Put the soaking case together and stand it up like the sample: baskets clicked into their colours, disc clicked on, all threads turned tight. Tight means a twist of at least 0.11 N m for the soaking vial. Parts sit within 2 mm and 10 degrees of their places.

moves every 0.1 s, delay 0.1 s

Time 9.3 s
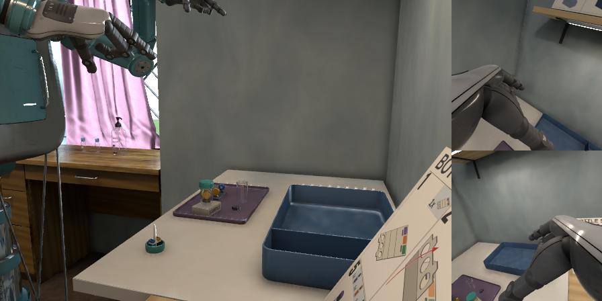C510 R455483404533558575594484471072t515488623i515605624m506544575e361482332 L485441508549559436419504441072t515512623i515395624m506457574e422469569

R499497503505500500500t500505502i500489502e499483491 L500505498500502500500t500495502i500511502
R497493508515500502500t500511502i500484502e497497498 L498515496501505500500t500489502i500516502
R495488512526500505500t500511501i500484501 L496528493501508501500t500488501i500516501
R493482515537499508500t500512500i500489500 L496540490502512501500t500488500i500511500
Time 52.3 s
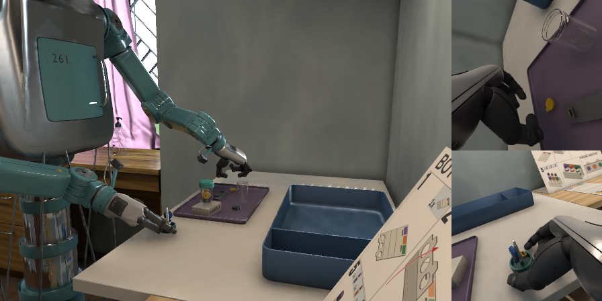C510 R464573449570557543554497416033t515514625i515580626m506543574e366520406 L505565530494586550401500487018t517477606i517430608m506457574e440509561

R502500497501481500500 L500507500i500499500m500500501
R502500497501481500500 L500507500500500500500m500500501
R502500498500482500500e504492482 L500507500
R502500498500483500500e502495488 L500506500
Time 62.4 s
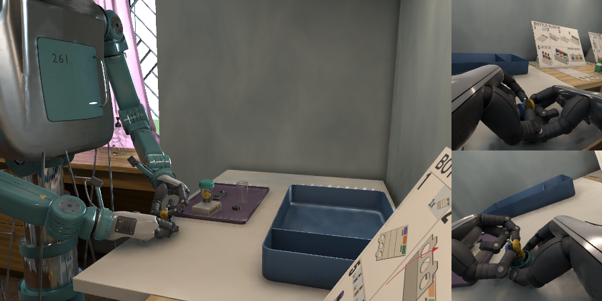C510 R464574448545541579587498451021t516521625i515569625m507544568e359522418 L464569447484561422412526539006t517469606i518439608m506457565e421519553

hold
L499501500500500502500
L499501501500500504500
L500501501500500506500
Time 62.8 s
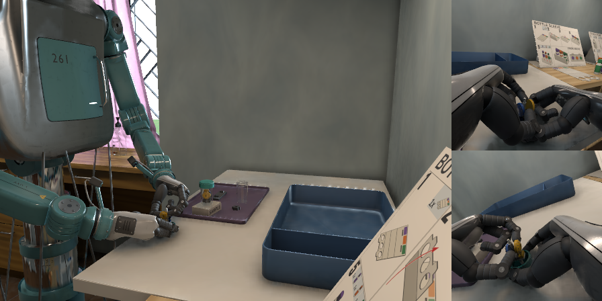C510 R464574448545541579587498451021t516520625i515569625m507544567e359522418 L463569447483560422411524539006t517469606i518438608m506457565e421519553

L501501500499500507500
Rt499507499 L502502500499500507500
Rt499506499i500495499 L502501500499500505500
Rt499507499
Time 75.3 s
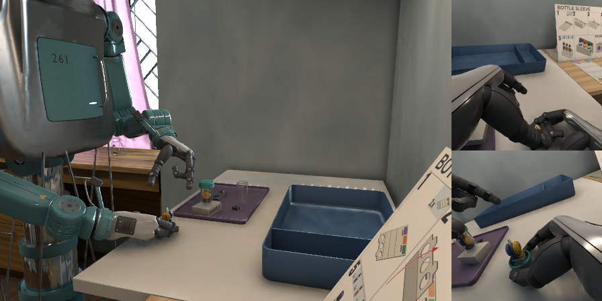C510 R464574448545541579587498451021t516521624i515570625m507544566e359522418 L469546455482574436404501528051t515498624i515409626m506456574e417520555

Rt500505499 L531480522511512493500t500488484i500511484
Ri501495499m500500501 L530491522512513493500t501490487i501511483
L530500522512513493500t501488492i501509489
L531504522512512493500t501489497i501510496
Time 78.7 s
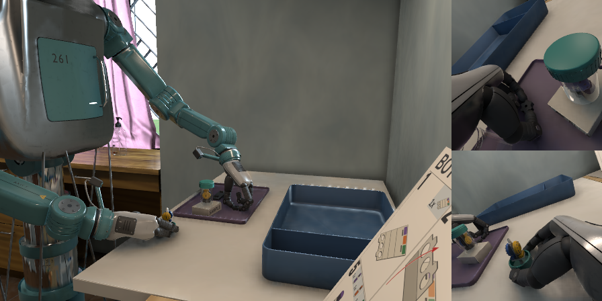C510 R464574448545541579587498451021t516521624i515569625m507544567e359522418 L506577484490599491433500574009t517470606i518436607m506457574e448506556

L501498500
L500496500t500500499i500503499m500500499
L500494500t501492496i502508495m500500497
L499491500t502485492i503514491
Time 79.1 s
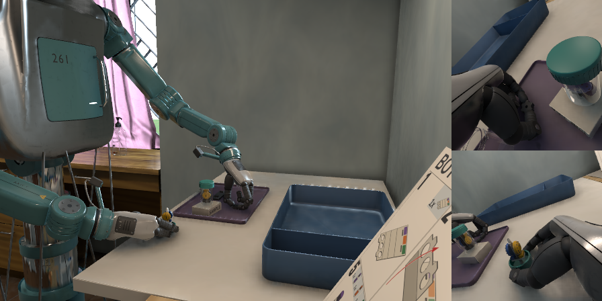C510 R464574448545541579587498451021t516521624i515569625m507544567e359522418 L506575484490599490432500574008t517470606i518438607m506457573e448505556

L498483499t502483492i503515491m500500497
L496474497500499500500t502483492i503516492m500500497
L489464492500497500500t501487494i502512494m500500497
L482458486500495500500t501492496i501509496m500500497
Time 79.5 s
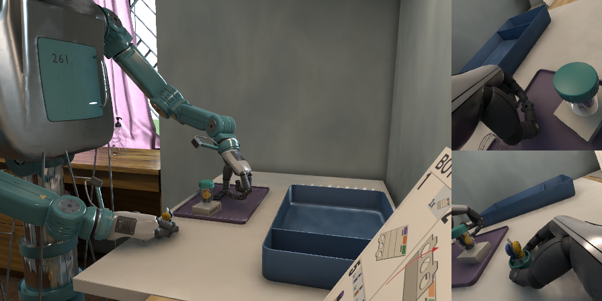C510 R464574448545541579587498451021t516521624i515569625m507544567e359522418 L504565482491599490431501572007t517469606i518438608m506456569e448505560

L476460481500492500500t501491496i502509496m500500497
L470466477500490501500t501489495i502511495m500500497
L464475473500489501500t502487493i503513493m500500497
L461484470501488500500t502485492i503515492m500500497
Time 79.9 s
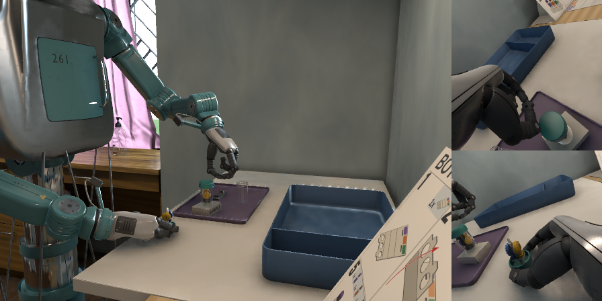C510 R464574448545541579587498451021t516521624i515569625m507544567e359522418 L494551475492599489423501564007t517469607i518438608m506456566e445506560

L459488468500488500500t502483491i503516490
L459490468500487500500t503482490i502518489m500499498
L461504471500488500500
L465519473500489500500m500499499e475513473
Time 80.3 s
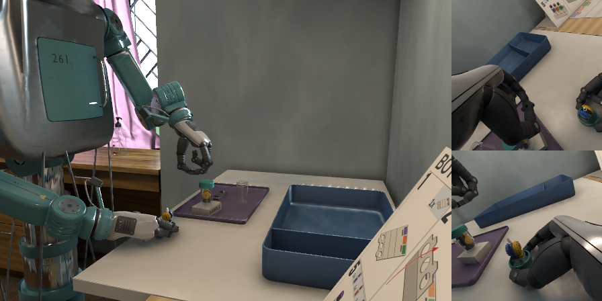C510 R464574448545541579587498451021t516521624i515569625m507544567e359522418 L477547462494599488413501549007t517469607i518438608m506456563e437514549

L472531478500492501500
L480534484500494500500t502484491i504516491
L489528491
L495519496500499500500
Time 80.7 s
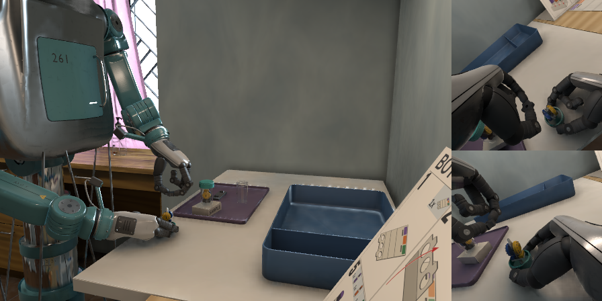C510 R464574448545541579587498451021t516521624i515569625m507544567e359522418 L466560453495599487408501539007t518469607i518438608m506455563e426519539

Lt502487493i503513493m500499499
L500503500t501492495i502509495
Lt501492496
hold
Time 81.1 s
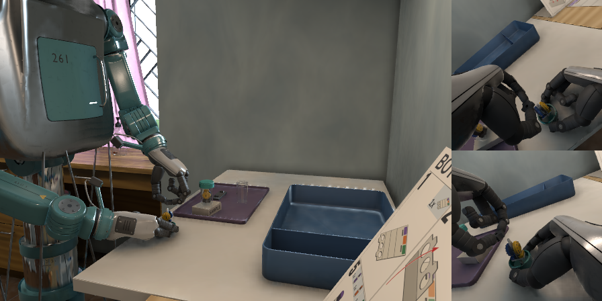C510 R464574448545541579587497451021t516521624i515569625m507544567e359522418 L466562453495599487408500538008t518469607i518438608m506454562e425519539

hold
L499500496502500501500
L498501492504500501500
L498501491504500501500
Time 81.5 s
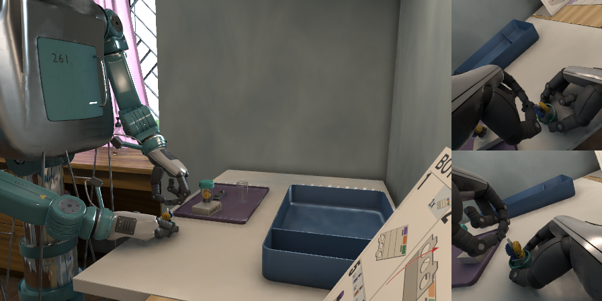C510 R464574448545541579587497451021t516521624i515569625m507544567e359522418 L465563452494599489408499538008t518469607i518438608m506454562e425519538

L499501494503500501500
L500501497
L500502499501500500500
L500503500
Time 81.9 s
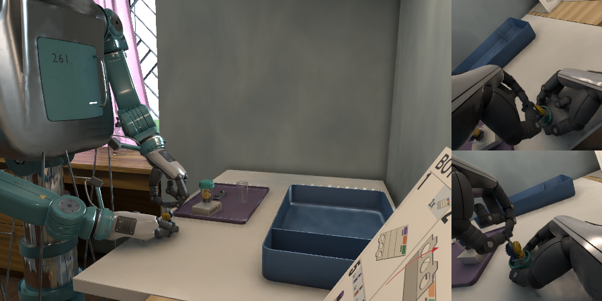C510 R464574448545541579587498451021t516521624i515569625m507544567e359522418 L465563450493600493408496538008t518469607i518438608m506454562e426519534

L500503500
L500504500
L500504500
hold
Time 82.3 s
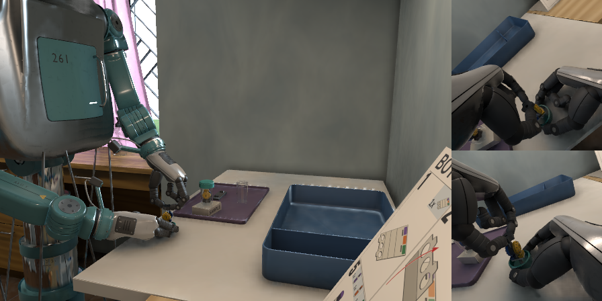C510 R464574448545541579587497451021t516521624i515569625m507544567e359522418 L465565450493600493408496538008t518469607i518438608m506454562e425519534

hold
hold
L500502500
L500503500
L499505501
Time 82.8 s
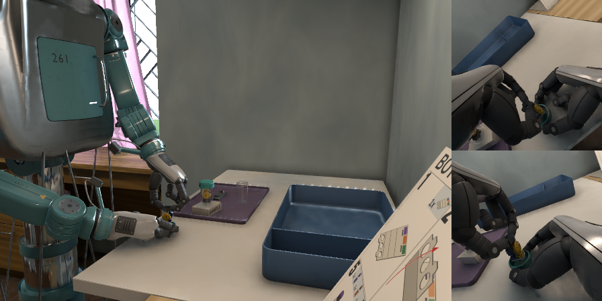C510 R464574448545541579587497451021t516521624i515569625m507544567e359522418 L465565450493600493408497538008t518469607i518438608m506454562e425519534

L499507501t501490495i502510495m500501501
L500509502t501488494i502512494
L500510502t501486493i502514493
L500509501t501485493i502515492
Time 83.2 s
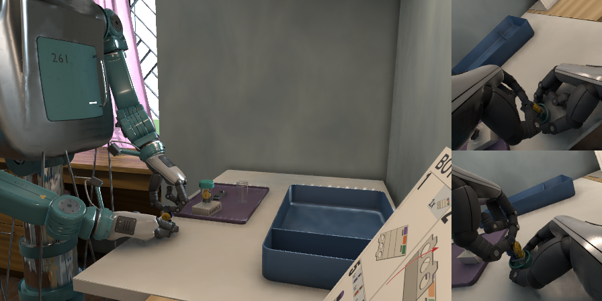C510 R464574448545541579587497451021t516521624i515570625m507544567e359522418 L465567450494600492408497538006t518468605i518439607m506455563e425519534

Lt501484493i503515493
L500502501t501483493i503516493
L500499501
L500497500i503516492
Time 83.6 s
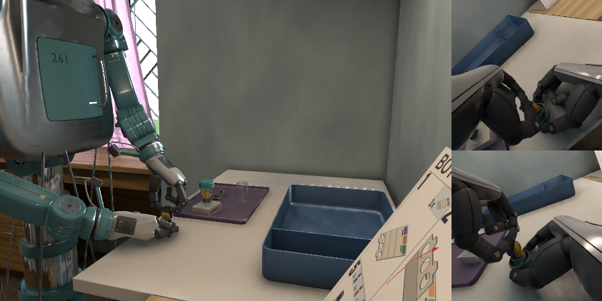C510 R464574448545541579587497451021t516521624i515570625m507544567e359522418 L465566450494600493408497538006t518468606i519439607m506455563e425519534

L500496500
L501496499
L501497499t503487493i502513493m500499499
L500498500t502491495i500510495
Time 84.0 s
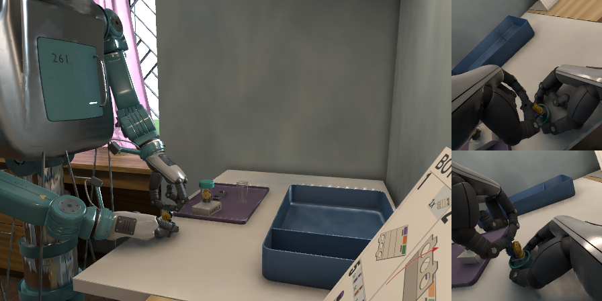C510 R464574448545541579587498451021t516521624i515570625m507544567e359522418 L465565450493600493408496538006t517468606i520439607m506455563e425519533

L500499500t502494497i499508497
Li498508496
hold
hold
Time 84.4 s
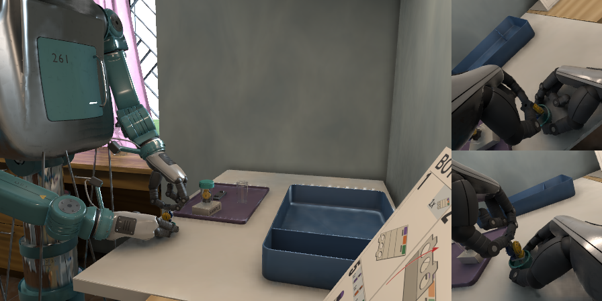C510 R464574448545541579587497451021t516521624i515570625m507544567e359522418 L465565450493600493408496538007t518468606i518438608m506454562e425519533

Lt500497498i501504498
Lt499500500i500501500
Lt500501500i500499500
Lt500502500i500499500
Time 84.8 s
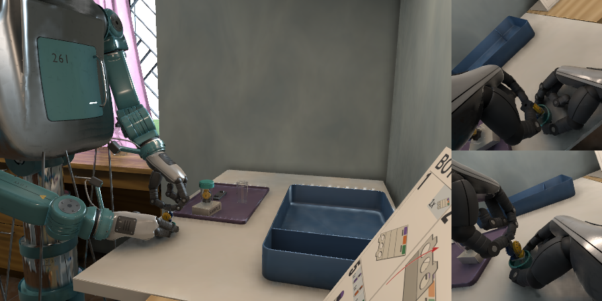C510 R464574448545541579587497451021t516521624i515570625m507544567e359522418 L465565450493600493408496538008t518469607i518437609m506454562e425519533

Lt500503500i500498499
Lt500503501i500498500
Lt499508501i499493499m500501504
Lt499505500i499495500m500502507
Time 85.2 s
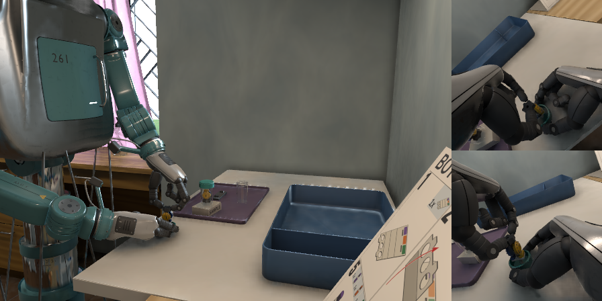C510 R464574448545541579587497451021t516521624i515570625m507544567e359522418 L465565450493600493408496538014t518473607i517434608m506455563e425519533

Lt499503499m500500507
Lm500500506
L500496500m500500505
L500489500500499500500m500501504e504499501
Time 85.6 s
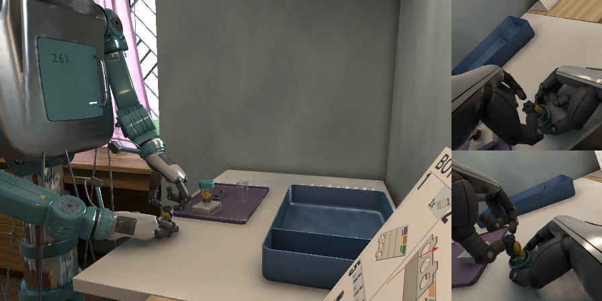C510 R464574448545541579587497451021t516521624i515570625m507544567e359522418 L465564450493600493408496538018t517476606i517430608m506456571e425519533

L500484500499494499500m500501503
L499482500499487499500
L498481500499483499500
L499480500500481498500
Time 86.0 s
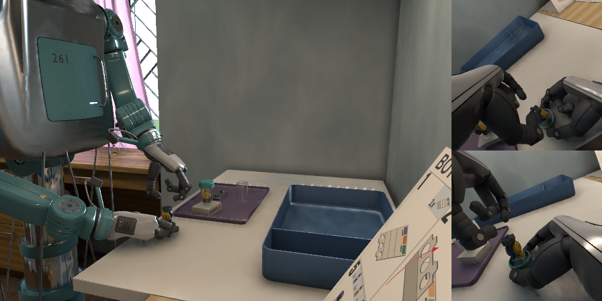C510 R464574448545541579587497451021t516521624i515570625m507544567e359522418 L465557450496599491403498523018t517476606i517430608m506457574e423519530

L500485500500485498500
L500493499500492499500
L500498500
hold
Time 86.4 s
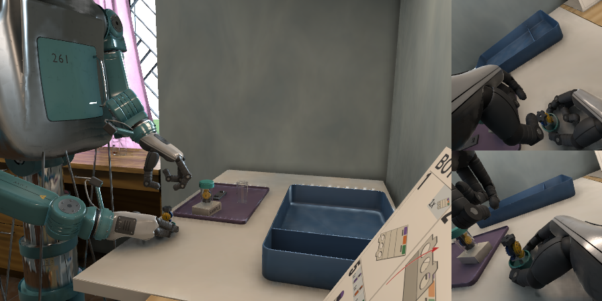C510 R464574448545541579587498451021t516521624i515570625m507544567e359522418 L465553450499599490400500509018t517476606i517430608m506457574e421519526

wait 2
Lt500502504i499496506
Lt501511513i498485514
Lt502523518i498472516
Lt498529513i500470509
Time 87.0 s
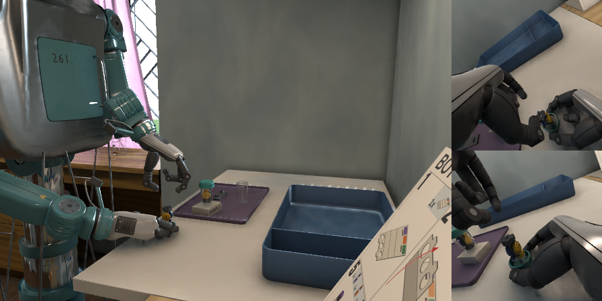C510 R464574448545541579587497451021t516521624i515570625m507544567e359522418 L465553450499600490400500510028t518482615i515421619m506457574e421519526

Lt499525505
Lt498514500i501492499
Lt499507498
hold
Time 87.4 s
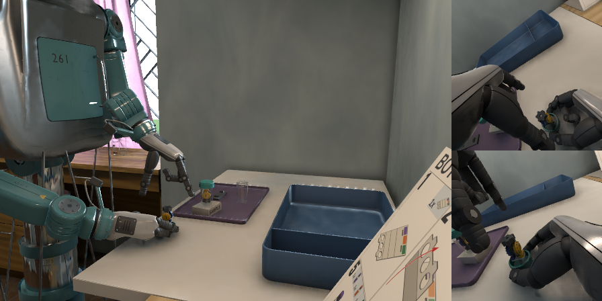C510 R464574448545541579587497451021t516521624i515570625m507544567e359522418 L465553450499600490400500510070t516511623i515396624m506457574e421519526

Lt499496501i500502501
L500502500499500500500t500489502i500507501
L500503500498500500500t500485502i500512501
L500503501497500500500i500512500
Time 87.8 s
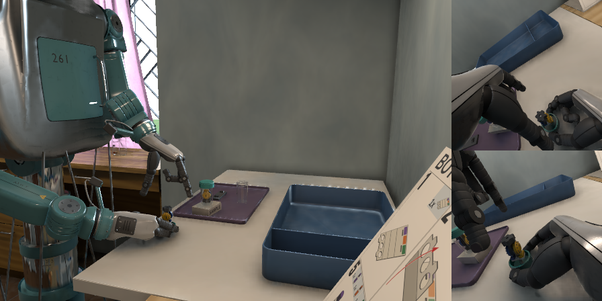C510 R464574448545541579587497451021t516521624i515570625m507544567e359522418 L465553450499599489400500510059t516504624i515403626m506457574e420520527

L500503501497500500500i500511500
L500503500497500500500i500511500
L500503500497500501500t499499498i499512500
L500504501497500501500t499494499i499512500
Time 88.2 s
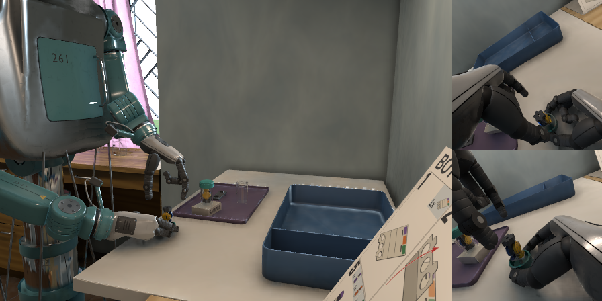C510 R464574448545541579587497451021t516521624i515570625m507544567e359522418 L465555450498599485400500510044t516496625i515418626m506457574e420520529

L500504501497500500500t500492499i500512500
L500503501497500500500t500491500i500512500
L501502500497500500500t500490500i500513500
L501503500498500500500t500490500i501511500
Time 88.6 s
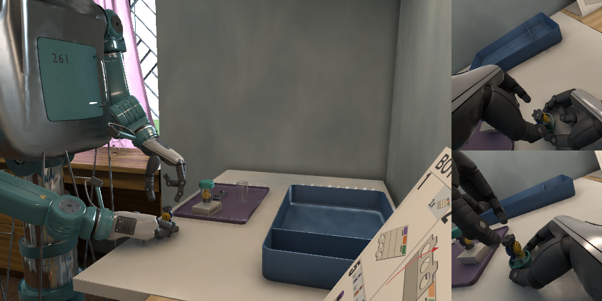C510 R464574448545541579587497451021t516521624i515570625m507544567e359522418 L465556450498598480400500510027t515486625i515432626m506457574e419520531

L500504501498500500500t500490500i501506500
L500504501497500500500t500489500i500504500
L500503501497500500500t500489500
L500503501497500501500t500497499i500504499
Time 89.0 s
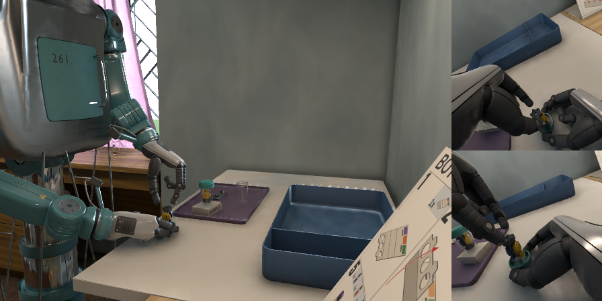C510 R464574448545541579587497451021t516521624i515570625m507544567e359522418 L465557450498597477400500510013t515475625i515439626m506457574e418521532

L500503500497500501500t501488496i502513495m500500498
Lt500496500i500499500m500500501
Lt501493499i501504499m499500500
L500500500t501488496i502510496m500500498
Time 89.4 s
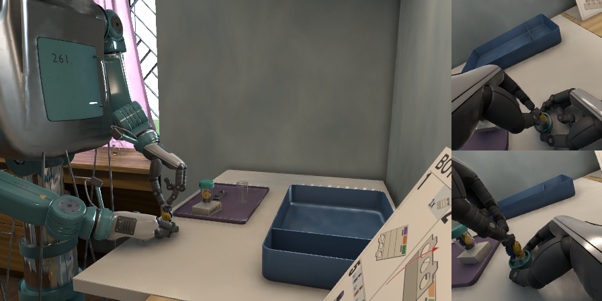C510 R464574448545541579587497451021t516521624i515570625m507544567e359522418 L465558450497597474400500510001t516466624i516444624m506457574e418521534

Lt499502501i499496501m500500501
Lt499504502m500500501
Lt499502503i499495503
Lt500497501i500500501
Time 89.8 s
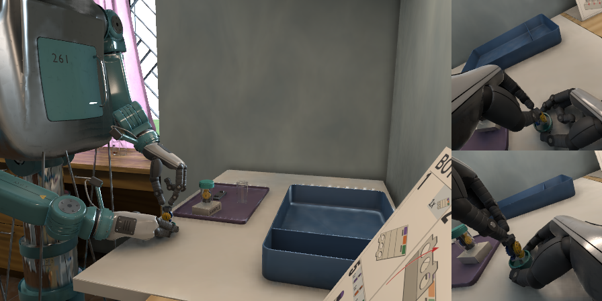C510 R464574448545541579587497451021t516521624i515570625m507544567e359522418 L465558450497597474400500510002t515466624i516442625m506457574e418521534

Lt501491498i501508498m500500499
Lt500497500i500501500m501500500
L500502500m500500501
L500505500500501499500m500500501
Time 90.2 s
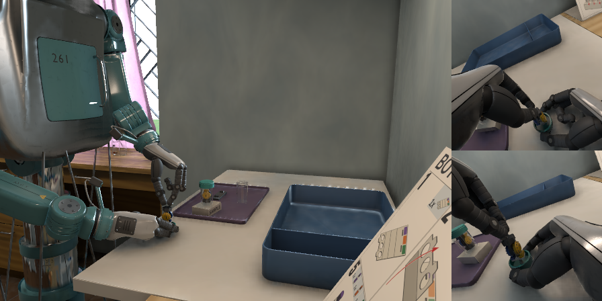C510 R464574448545541579587497451021t516521624i515570625m507544567e359522418 L465558450497597474400500510000t515461624i516445625m507457574e418521534

L500507501
L500508501
L500510501e502500503
L499512502t500500499
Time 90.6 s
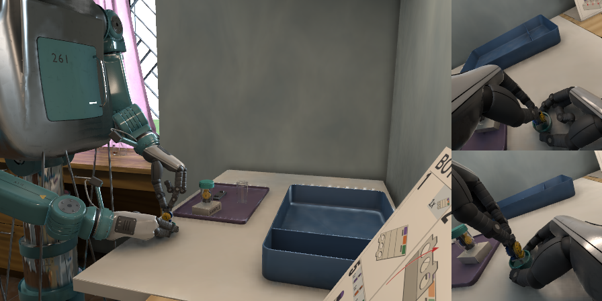C510 R464574448545541579587497451021t516521624i515570626m507544567e359522418 L465560450498596473401501510000t515462625i516445625m506457575e418521535

L499512502
L499512502
L500507501t499499500
L500498501
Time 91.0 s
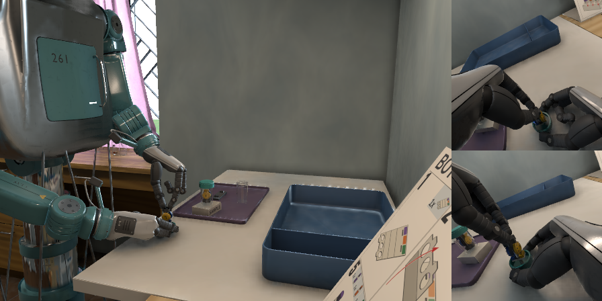C510 R464574448545541579587497451021t516521624i515570626m507544567e359522418 L465560450498596473401501511000t516463624i516445625m506457575e418521535

L500489500i499498500
L501479500
L500476500i500499500
L500479500i500501500
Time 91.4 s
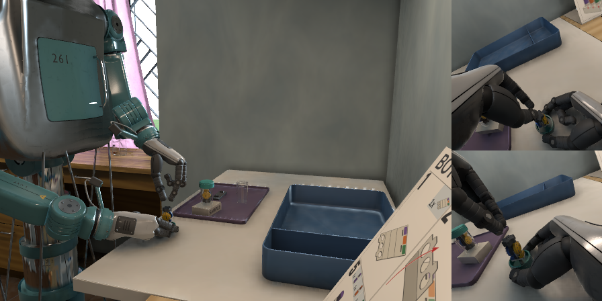C510 R464574448545541579587497451021t516521624i515570625m507544567e359522418 L465553450498597474401501510000t515462624i516443625m506456575e419521534

L500486500i500501500
hold
hold
hold
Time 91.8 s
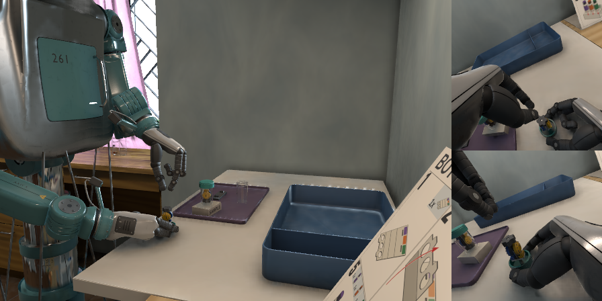C510 R464574448545541579587498451021t516521624i515570625m507544567e359522418 L465549450498597474401501510000t515462624i516444625m506456575e419521533

Lt500502501i500497501
Lt500512503i499485503m500500508
Lt500529503i499470503m498487533
Lt500542500i504461500m498459548
Lt501539496i504465496m498445541
Li506478495m500454518
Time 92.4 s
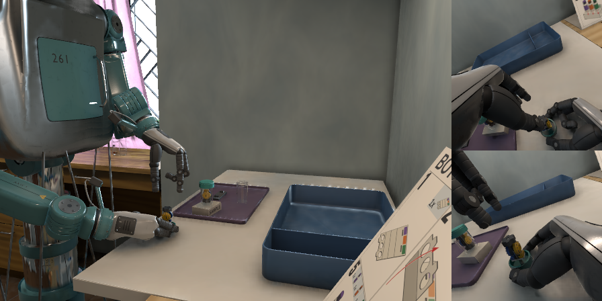C510 R464574448545541579587497451021t516521624i515570625m507544567e359522418 L465549450498597474401501510057t515494627i517410628m504435617e419521533

Lm500471503
Lm500486499
hold
hold
